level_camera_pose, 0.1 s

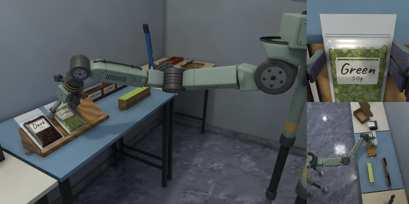R -377 400 830, -50 82 28, 50 0 86, 88. Base. Camera 484, 0 40 92, 100 0 0
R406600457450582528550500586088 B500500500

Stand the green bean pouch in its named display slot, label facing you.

R407597457450582529550500586087
